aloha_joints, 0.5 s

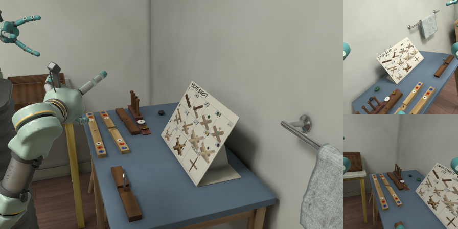R joints 14 29 27 134 -105 95 -119, 390 -199 1168, 43 90 -7, 82 -42 -39, 142, tips 0 -82 147, 71 41 147, -71 41 147. L joints 8 34 79 137 -101 124 -130, 266 358 1214, 75 -66 -7, -64 -75 16, 142, tips 0 82 147, 71 -41 147, -71 -41 147. Torso joints 419. Base. Camera 324 -1041 1477, 33 85 -42, 93 -36 2
[0.132, 0.593, 1.383, 2.398, -1.767, 2.156, -2.268, 1.00, 0.000, 0.082, 0.147, 0.071, -0.041, 0.147, -0.071, -0.041, 0.147, 0.239, 0.513, 0.470, 2.334, -1.834, 1.665, -2.069, 1.00, 0.000, -0.082, 0.147, 0.071, 0.041, 0.147, -0.071, 0.041, 0.147, 0.419, 0.000, 0.000, 0.000]

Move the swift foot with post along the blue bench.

[0.133, 0.594, 1.376, 2.394, -1.771, 2.153, -2.270, 1.00, 0.000, 0.082, 0.147, 0.071, -0.041, 0.147, -0.071, -0.041, 0.147, 0.244, 0.513, 0.464, 2.330, -1.838, 1.664, -2.068, 1.00, 0.000, -0.082, 0.147, 0.071, 0.041, 0.147, -0.071, 0.041, 0.147, 0.419, 0.012, 0.014, -0.078]
